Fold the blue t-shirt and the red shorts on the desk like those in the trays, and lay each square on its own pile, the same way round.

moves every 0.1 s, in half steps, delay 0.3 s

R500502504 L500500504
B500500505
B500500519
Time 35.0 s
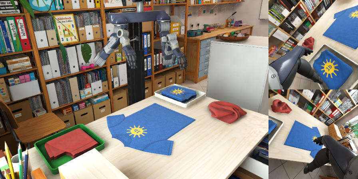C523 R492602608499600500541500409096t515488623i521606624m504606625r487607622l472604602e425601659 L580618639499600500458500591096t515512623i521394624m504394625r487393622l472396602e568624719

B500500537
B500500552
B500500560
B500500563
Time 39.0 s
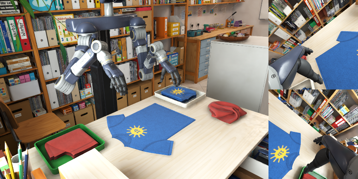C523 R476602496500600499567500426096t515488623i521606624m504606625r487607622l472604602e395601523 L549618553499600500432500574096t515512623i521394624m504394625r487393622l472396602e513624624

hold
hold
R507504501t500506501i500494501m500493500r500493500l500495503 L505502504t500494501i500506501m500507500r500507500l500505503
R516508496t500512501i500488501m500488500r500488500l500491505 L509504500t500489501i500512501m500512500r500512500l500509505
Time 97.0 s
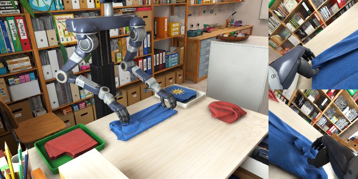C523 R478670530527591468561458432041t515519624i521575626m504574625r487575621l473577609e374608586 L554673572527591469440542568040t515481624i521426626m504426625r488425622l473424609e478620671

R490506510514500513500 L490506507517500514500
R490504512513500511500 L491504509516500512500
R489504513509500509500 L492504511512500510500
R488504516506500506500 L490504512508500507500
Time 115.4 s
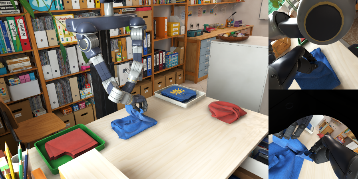C523 R504647521526594522570466562000t516535624i521551626m504550627r488547622l472549610e453621564 L482647547509599508575488566001t515464625i521449626m504448625r488452622l473451609e496626628

R474534482504500495500 L472536481503500496500
R474534482503502496500 L472536481
R474532482503502496500 L473534480501500497500
R474530482503500496500 L473530480501500497500
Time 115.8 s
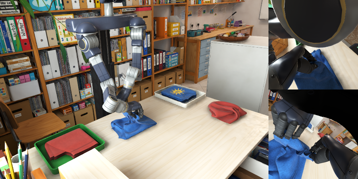C523 R497655515529592526569461561000t516536624i521551626m504550627r488547622l472549610e451622559 L475655541511599510574485565001t515464625i521449626m504448625r488452622l473451609e495626625

R475528484503500496500 L475528484501500497500
R477526487503500496500 L478528485501500497500
R483522489 L480524488501500497500
R484518491502500499500 L483520489
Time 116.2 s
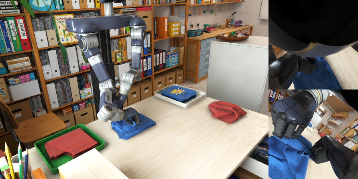C523 R492661511532591528568458560000t516536624i521551626m504550627r488547622l472549610e450621554 L470661537513598512574482565001t515464625i521449626m504448625r488452622l473451609e493624621

R486514494 L486518491
R489512497501502497500 L487514493501500497500
R492510498 L491510496
R494506501 L493510499
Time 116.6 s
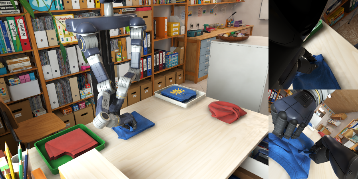C523 R487667506534589530566455559000t516536624i521551626m504550627r488547622l472549610e448619549 L465667532515598513574480565001t515464625i521449626m504448625r488452622l473451609e491623618

R497502504500500500500
R500500504 L497502504
L499500503
hold
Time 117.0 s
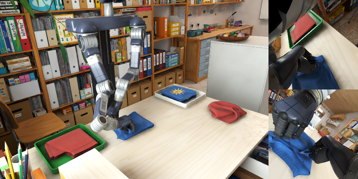C523 R485669505535589530566454559000t516536624i521551626m504550627r488547622l472549610e447619546 L463669530516598514574479564001t515464625i521449626m504448625r488452622l473451609e491622616

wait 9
R501498506502500499500
hold
hold
hold
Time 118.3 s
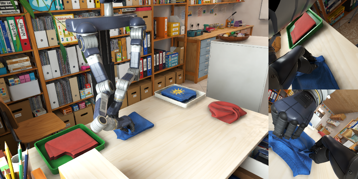C523 R485670504535589531566454559000t516536624i521551626m504550627r488547622l472549610e447619546 L463670530516598513574479564001t515464625i521449626m504448625r488452622l473451609e491622616

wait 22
Re485492472
R500500504e471496472
R497500504500502500500e471494470
Re474492469
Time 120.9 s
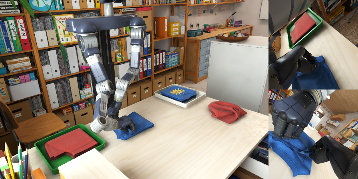C523 R485669504535588531566453559000t516536624i521551626m504550627r488547622l472549610e447619546 L463670530516598513574479564001t515464625i521449626m504448625r488452622l473451609e491622616

Re478490467
Re479488466
Re478486464
R498500505e480486463
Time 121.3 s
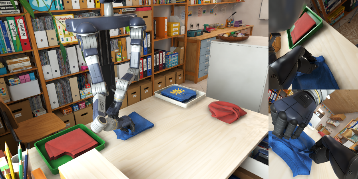C523 R485670504535588531566453559000t516536624i521551626m504550627r488547622l472549610e439621546 L463670530516598513574479564001t515464625i521449626m504448625r488452622l473451609e491622616

Re479486461
Re481484460
Re482482458
Re482480458
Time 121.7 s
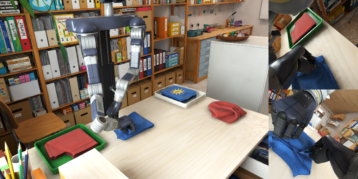C523 R485670504535588531566453559000t516536624i521551626m504550627r488547622l472549610e433622545 L463670530516598513574479564001t515464625i521449626m504448625r488452622l473451609e491622616

Re484478457
R497498506e484476454
Re484476454
Re486476453
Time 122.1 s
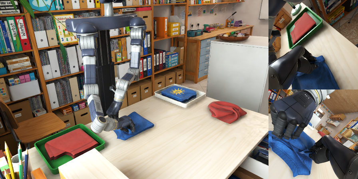C523 R485670504535588531566453558000t516536624i521551626m504550627r488547622l472549610e426622543 L463670530516598513574479564001t515464625i521449626m504448625r488452622l473451609e491622616

Re487474450
Re489470449
Re490468448
R495500507e492468447
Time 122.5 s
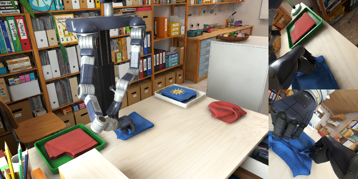C523 R485670504535588531566453558000t516536624i521551626m504550627r488547622l472549610e419620540 L463670530516598513574479564001t515464625i521449626m504448625r488452622l473451609e491622616

R496500509e494466446
R498498508500498500500e498464445
Re502462444
R495500507e506462447
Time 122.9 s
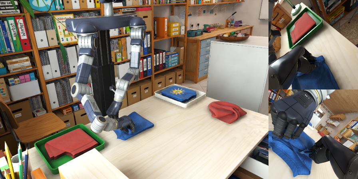C523 R485670504535588531566453558000t516536624i521551626m504550627r488547622l472549610e412617536 L463670530516598513574479564001t515464625i521449626m504448625r488452622l473451609e491622616

Re510460447
Re515458447
R497498506e520462453
Re529476464
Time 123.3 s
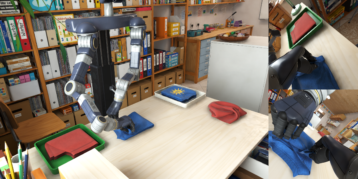C523 R485670504535588531566453559000t516536624i521551626m504550627r488547622l472549610e406612530 L463670530516598513574479564001t515464625i521449626m504448625r488452622l473451609e491622616

hold
hold
hold
hold
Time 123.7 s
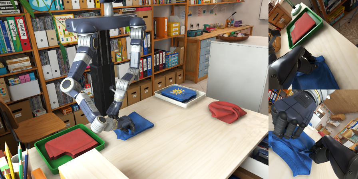C523 R485670504535588531566453559000t516536624i521551626m504550627r488547622l472549610e403606525 L463670530516598513574479564001t515464625i521449626m504448625r488452622l473451609e491622616

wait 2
R495498507493500508500t503531486i498481491m501489493r499501500l500501500 L498502505497498504500t504466484i498519491m501508496l499500500
R493498508487500514500t501517493i499493496m500500497r499508501l499505500 L497502506493498508500t502480492i499504499m500499499r499492501l498492501
R492498506485500515500t500495499i500513501m500518501r499519501l498517501 L495502507491500509500t501503499i500488500m500489500r499477502l498484501
R491500505486500517500t499483501i500522501m501522500r499524500l500524500 L494502506493500508500t500517500i500480500m499478501r499478500l500477500
R491500505488500516500t499480501i500518500m501517499r501518500l501518500 L495502503492500506500t500521501i500481499m500481500r501486499l501484499
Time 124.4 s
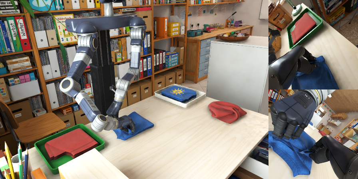C523 R485670504532591528568457560000t516536624i521552626m503550627r487548622l472550610e402606525 L463670530514598512573482565001t515464625i521448626m505448625r488452622l472450609e491622616

R493500504487500514500t500487500i500512498m500510498r501510499 L495504503494500506500t500515500i500486499r501493498
R493500504489500513500t500496500i500504499l501505499 L496504502495500507500t500505500i500495499m500497500r501495499l501494499
R493500504489500513500m500502500e521480471 L496502502493500508500
R491502505489500513500r500501500e523480472 L496502502492500506500t500499500
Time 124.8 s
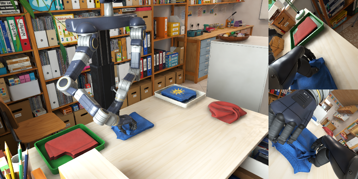C523 R483670504521596519572471564036t515521625i521572626m504571626r487572622l471573610e398604524 L461670530508599506574490566037t515479625i521428626m504427625r487429622l472428610e492623620

R492504502488500511500e527484474 L494504501492500506500
R493504504490500510500 L493504499495500507500
R492504502490500512500 L494504501495500507500
R491502500491500509500 L493504499496500505500
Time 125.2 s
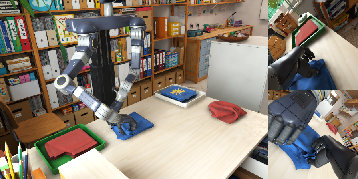C523 R482670503512599510574484566041t515519625i521575626m504574625r487575622l472576609e396601523 L460670530502600501575497566041t515481624i521425625m504425626r488425622l472423609e493624622

R491502500495500507500 L492504498496500502500
R487504498496500505500 L489502497496500502500
R486502496496500505500 L486502494
R486502494496500505500 L482502492
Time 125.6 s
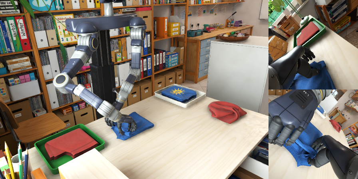C523 R480671503505600504574494566040t515519625i521575626m504574625r487575622l472577609e395598521 L459671529498600498575503566040t515481624i521425625m504425626r488425622l472423609e493625623

R485502492496500505500 L481502490
R482502492496500505500 L482500487498500501500
R481502490 L482502487
R481502490497500504500 L480502488
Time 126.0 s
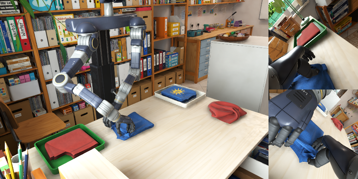C523 R478672501502600501575498566040t515519625i521575626m504574625r487575622l472577609e395597520 L455671526497600497575504566040t515481624i521425625m504425626r488425622l472423609e492624622

R481500490 L484502491
R482500492 L487500493
R482498492498500501500e527492479 L492498498
R482494492498502501500e524490478 L496496502
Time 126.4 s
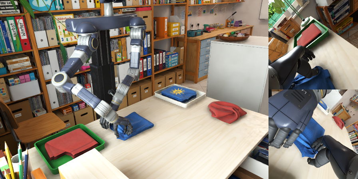C523 R474672497499600499575501566040t515519625i521575626m504574625r487575622l472577609e394596520 L451672523496600496575505566040t515481624i521425625m504425626r488425622l472423609e490623618

R484486491500504500500 L499490503500498500500
R485474492500506500500 L501478502502496499500
R485464490500510500500 L502468499502494499500
R486454487500512500500 L504462498503494496500
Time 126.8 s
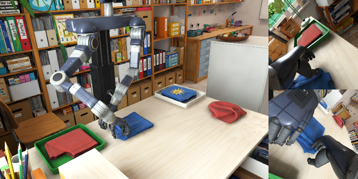C523 R471671494499600499576502566040t515519625i521575626m504574625r487575622l472577609e392595520 L450671521496600496575505566040t515481624i521425625m504425626r488425622l472423609e490622616

R487446489500514500500 L504456498503494496500e489484472
R485442490502516499500 L505450497503492496500
R488444490501516497500e505476479 L504454498503492496500
R493464495 L503472501503496496500
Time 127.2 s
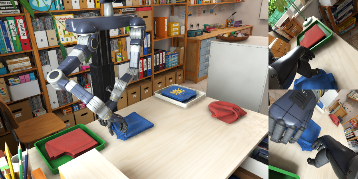C523 R468662491499600499580502560040t515519625i521575626m504574625r487575622l472577609e388592521 L451664520498600498572503569040t515481624i521425625m504425626r488425622l472423609e489621615

hold
L502500504
R498502505
hold
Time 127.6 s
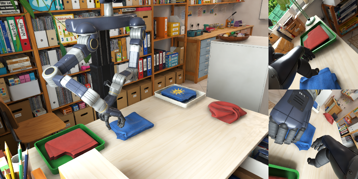C523 R466653489500600499585500552040t515519625i521575626m504574625r487575622l472577609e383588521 L452656520500600500569500572040t515481624i521425625m504425626r488425622l472423609e487620613

hold
R498500505 L498500505
R499500507
L500500504
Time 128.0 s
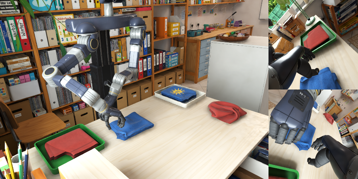C523 R466653489500600500585500553040t515519625i521575626m504574625r487575622l472577609e383588521 L452656520500600500569500572040t515481624i521425625m504425626r488425622l472423609e487620613

hold
hold
R497498504500502500500 L503498505500496500500t500501500i500499500m500499500r500499500l500499500
R497496504 L506496508502492499500
R496494505 L509494509502490499500
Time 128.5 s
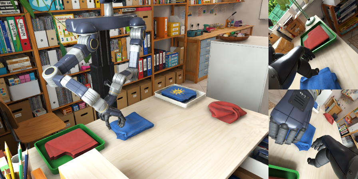C523 R467653489500600500585500553040t515519625i521575626m504574625r487575622l472577609e382588521 L452655520500600500569500572040t515481624i521425625m504425626r488425622l472423609e487620613

R496494505 L512490510501490497500
R496492502500502500500 L515488510503486496500
R496490502 L517486511504482498500
R496490505500502500500 L520484512505480497500
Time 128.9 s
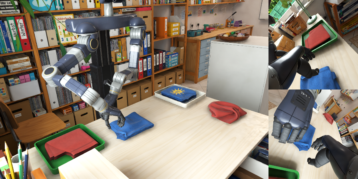C523 R466652489500600500585500552040t515519625i521575626m504574625r487575622l472577609e382588521 L454654521500600501565499576042t515481624i521425625m504424626r488424622l472422609e487621614

R496488505 L523482513504478495500
R495486503500502500500 L525482516504476495500
R493486504500504500500 L527480517507474496500
R493486504 L526480515507472496500
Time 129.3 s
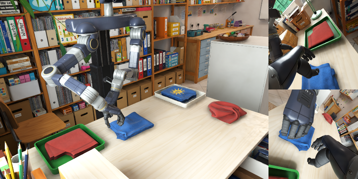C523 R466650489500600500586500551040t515519625i521575626m504574625r487575622l472577609e381587522 L458650522502600504554496584042t515482624i521425625m504424626r488424622l472422609e488621616

R495486503498502501500 L528480514507470496500
R495486503498504501500 L529484516508470498500
R495486503500504500500 L529486516508470498500
R495488503 L527492517508470498500
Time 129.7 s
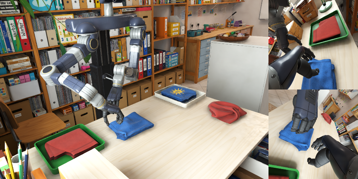C523 R465647489500600500587500549040t515519625i521575626m504574625r487575622l472577609e380586522 L464646525503600509535491593042t515482624i521425625m504424626r488424622l472422609e487622617

R495490503500502500500 L526494515508470498500
R495490503500504500500 L528498514508470498500
R495490503 L527500513506468499500
R495490503500502500500 L526502515506468499500
